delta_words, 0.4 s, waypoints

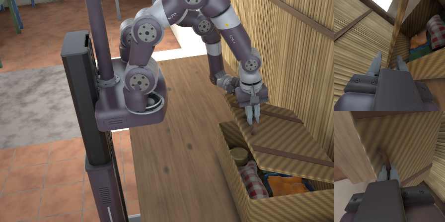R 241 685 972, 10 99 1, 99 -10 10, 12. L 297 764 1229, 53 6 -84, -35 92 -16, 42. Base. Camera 1011, -4 54 84, 100 8 0

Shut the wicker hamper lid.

R left 9 down 12 cw 1 tipleft 1 close 11 L left 14 up 2 away 25 tipaway 0 open 11 B500500500
